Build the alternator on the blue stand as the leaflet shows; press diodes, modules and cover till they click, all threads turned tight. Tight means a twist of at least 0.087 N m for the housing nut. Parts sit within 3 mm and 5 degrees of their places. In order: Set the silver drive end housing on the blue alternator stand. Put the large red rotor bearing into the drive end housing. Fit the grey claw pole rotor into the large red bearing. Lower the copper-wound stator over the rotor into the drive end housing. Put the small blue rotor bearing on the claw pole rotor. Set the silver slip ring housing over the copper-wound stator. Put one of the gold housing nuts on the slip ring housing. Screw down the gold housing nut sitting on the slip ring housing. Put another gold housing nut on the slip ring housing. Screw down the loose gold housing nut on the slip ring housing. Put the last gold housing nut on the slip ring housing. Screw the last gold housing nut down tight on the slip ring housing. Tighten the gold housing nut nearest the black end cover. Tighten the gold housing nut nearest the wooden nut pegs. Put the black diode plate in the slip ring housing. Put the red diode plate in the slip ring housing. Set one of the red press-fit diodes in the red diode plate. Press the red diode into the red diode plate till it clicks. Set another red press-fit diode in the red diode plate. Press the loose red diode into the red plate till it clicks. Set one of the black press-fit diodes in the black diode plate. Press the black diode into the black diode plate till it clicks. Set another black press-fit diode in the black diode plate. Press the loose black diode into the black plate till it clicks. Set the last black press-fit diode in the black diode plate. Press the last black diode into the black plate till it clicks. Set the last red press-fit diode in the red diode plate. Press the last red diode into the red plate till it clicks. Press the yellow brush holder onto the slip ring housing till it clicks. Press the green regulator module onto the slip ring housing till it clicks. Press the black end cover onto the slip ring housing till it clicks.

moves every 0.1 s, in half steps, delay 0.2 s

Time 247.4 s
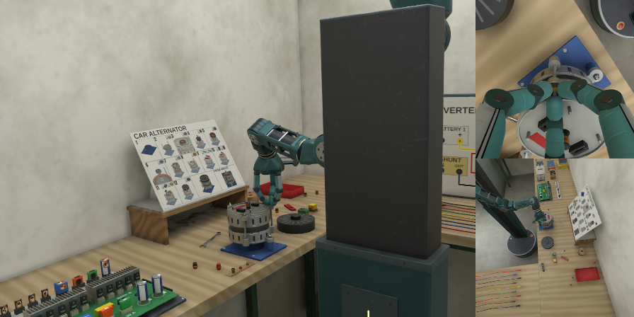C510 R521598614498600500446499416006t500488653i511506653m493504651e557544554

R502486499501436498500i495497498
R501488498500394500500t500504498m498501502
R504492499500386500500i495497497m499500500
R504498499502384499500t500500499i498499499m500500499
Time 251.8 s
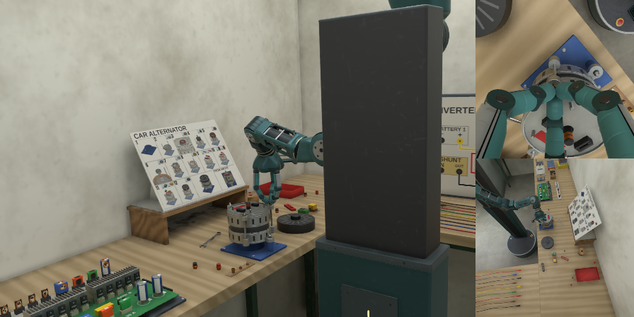C510 R521596614500600499479499402003t500492652i508505653m491505653e563550550

R501512504502432501500i501500500
R501522502500484500500m501500499
R499520498498544499500t500499500
R501518498498592499500
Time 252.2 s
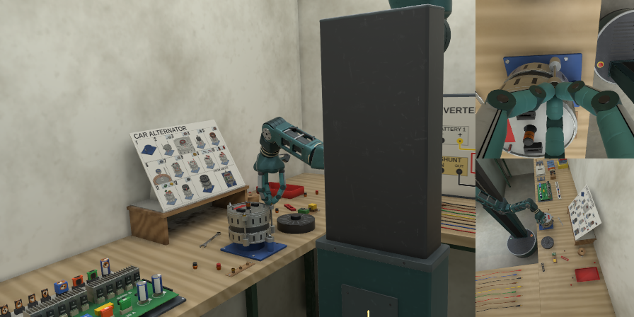C510 R521597614499600500528500404004t500490652i509505653m491505653e569554548

R500516500499614498500
R501514502499620498500i498499499
R502510501499620498500t500503499m499501502
R504506501499604496500t500504499i497498498m498501503
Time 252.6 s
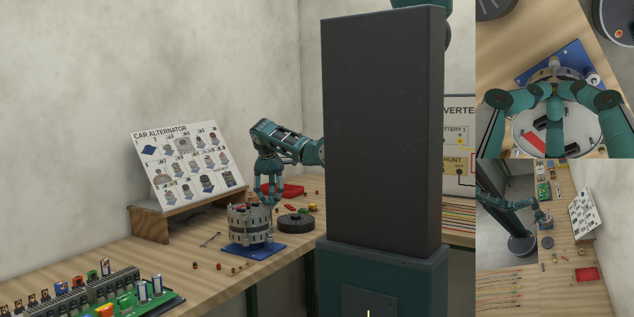C510 R521598614498600500455499411006t500487653i511506653m493504650e560547552

R504496501499524496500t500505498i494497497m500500501
R502488499499436498500t500508496i490494495m505497497
R501488498499394498500
R503492497502386499500t500505497i493496496m504498497
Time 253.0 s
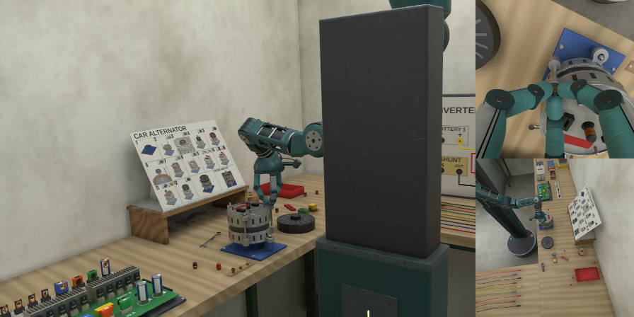C510 R521597614499600499440498420003t500490652i509505652m493504652e558545554

R504498499502384499500t500498501i502501501m498501502
R502504501502392499500
R501514504502432501500
R502522501501482502500
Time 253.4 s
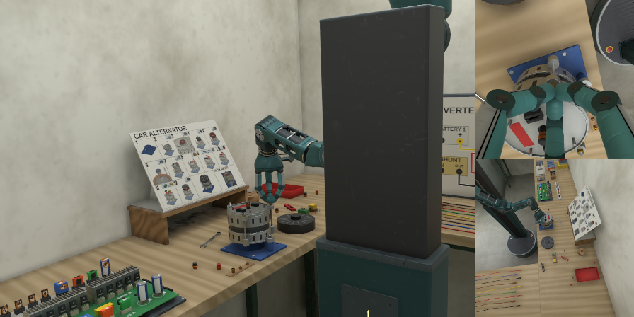C510 R521596614500600499520499402003t500490652i508505652m492505652e567553548

R501518498500544500500
R501516498498594499500
R500516500498614499500t500501500
R501514502497618497500i498499499
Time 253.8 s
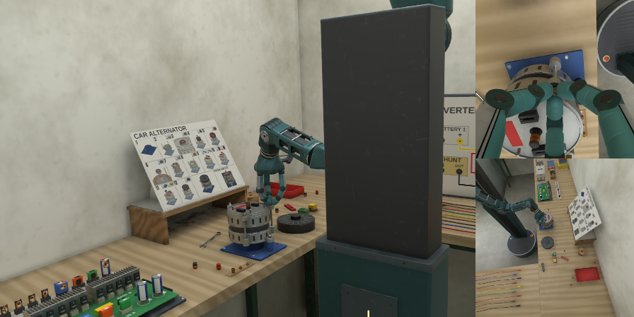C510 R521597614498600500497500400006t500488653i510506653m492505652e565552549

R502512501497620497500t500503499m498501501
R504508501499606496500t500504499
R504496499501524496500i496498498m497502502
R502488499501436498500t500504498
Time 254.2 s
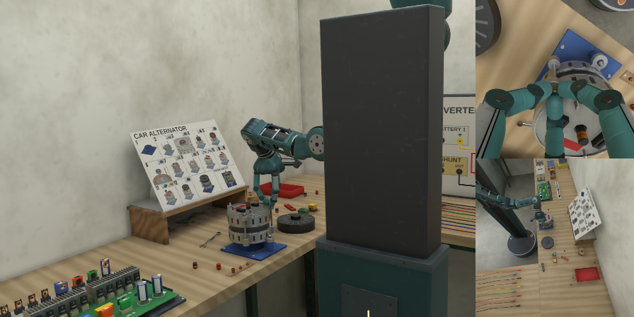C510 R521598614498600500424498435006t500488653i511506653m492504651e555541556

R501488498499394498500t500504498i495497498m498501502
R503492497502384499500t500504498m500500501
R504498499502384499500t500499500i499500500m501500500
R502502501502392499500i501501500
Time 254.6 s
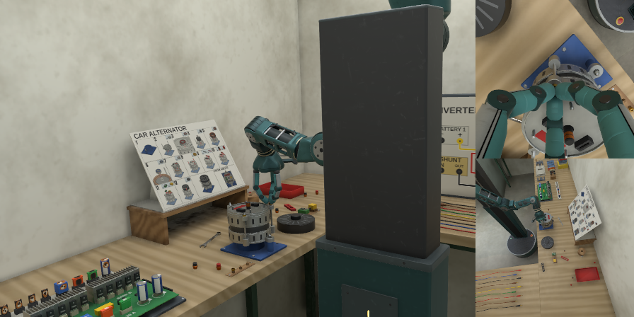C510 R521596614499600499479499402003t500492652i507504652m490506654e563550550

R501502504502432499500
hold
hold
R501500498
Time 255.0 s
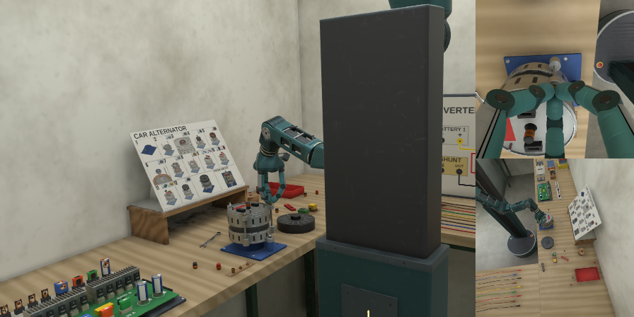C510 R522596614500600500530500405004t500490652i508505652m491505653e568554548

R501502498500500500500
R501512498
R502522499498508501500
R502518499498548501500
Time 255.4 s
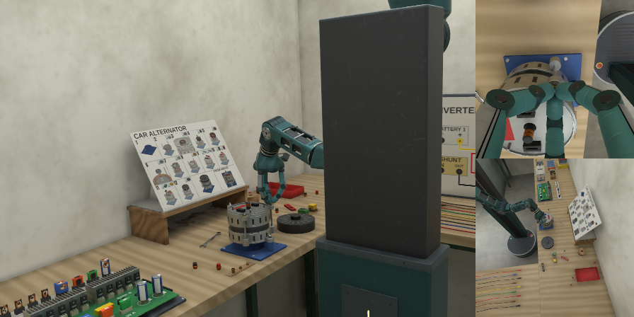C510 R522597614500600500530500405004t500490652i508505652m491505653e569554548

R501516498498592499500i500500501
R500516500498614499500t500501500
R499514502499618498500i499499500m501500500
R501512502499618496500t500505498i493496496m504498499
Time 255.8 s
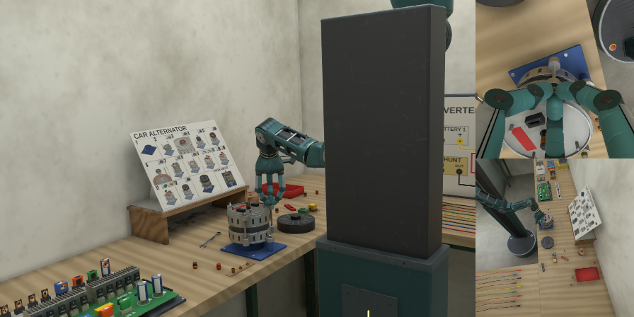C510 R521598614498600500475499403005t500488653i510506653m492505652e563550550

R502508499499602496500t500507496i491494494m504498498
R504496499499522498500m503498499
R502488499499436498500i492495495
R502490499499394498500t500505498i494496497m505498498
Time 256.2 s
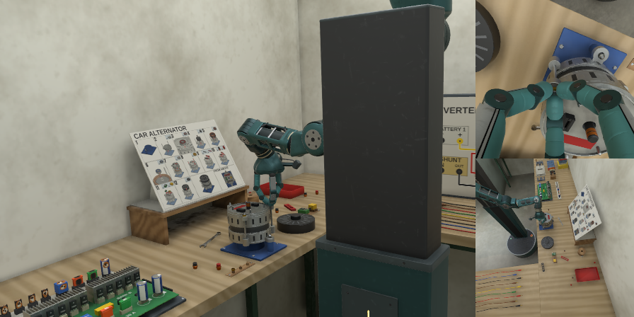C510 R521597614499600500427499432002t500490652i508505651m493504651e556542555

R502494499500384500500m505497497
R502498499501384502500m505497497
R502502501502392501500t500498502i502501502m497502502
R503512503502432499500
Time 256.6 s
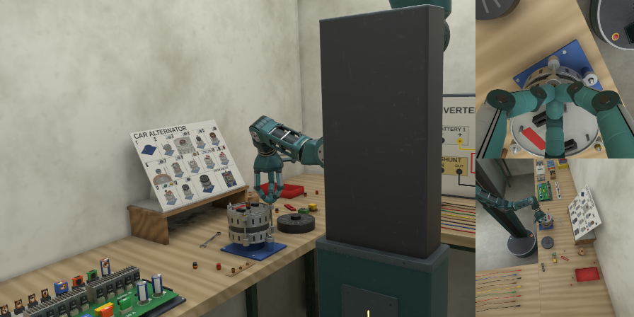C510 R521596614500600499500499400000t500492651i507504651m494504651e565552549

R501522502500484500500m498501501
R501520498500544500500
R501516498498592499500
R500516500498614499500i499499499
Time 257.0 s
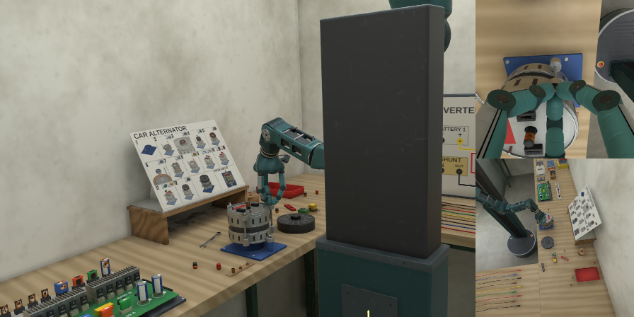C510 R522597614499600500516500401005t500489653i510506653m491505652e567553548

R500514500499620498500t500502499
R502510499499620496500i498499498
R502506499499604496500t500503498i497498498m498501502
R504496499499524496500i496498498m497502503
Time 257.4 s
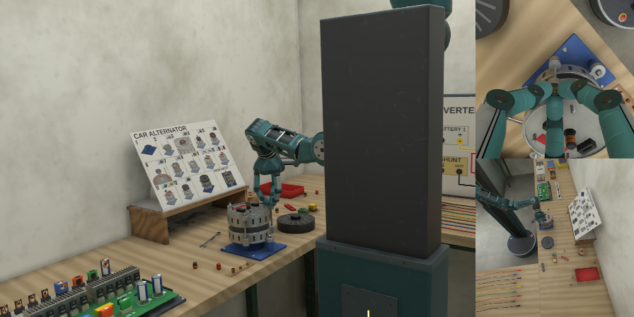C510 R521598614498600500437499422006t500488654i511506653m493504651e557544554

R504486499499436498500t500504498
R502488499500394500500t500504498i496498498
R503494497502386499500
R503498497502384499500t500500501i500500501m501499499
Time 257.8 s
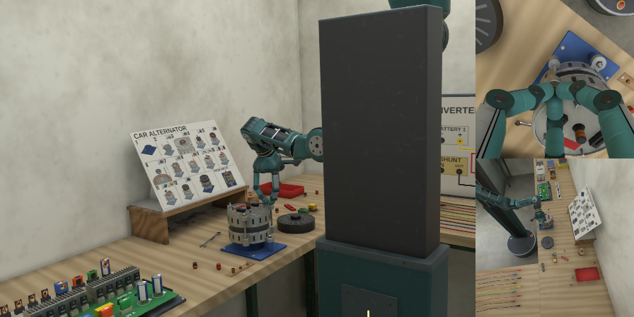C510 R521596614499600499458498409003t500491652i508505652m490506653e560547552

R502502501502390499500t500499501
R501514504502432499500i501500501
R502522501500484500500
R501518498498544501500
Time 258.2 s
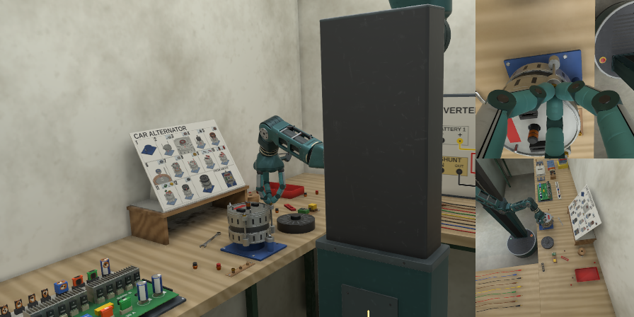C510 R522597614500600500529500404003t500490652i508505653m491505653e568554548

R501516498498592501500
R500516500499614498500
R500514500499620496500
R500512500497622497500i498499499
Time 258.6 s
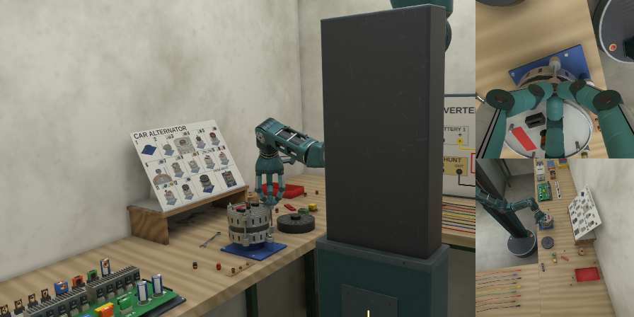C510 R521598614498600500476500403005t500488653i510506653m492505651e563550550

R502506499499604496500m498501502
R504496499501522496500t500503498i497498498
R502488499499436498500t500504498i496498498m498501503
R501488498500394500500m498501502
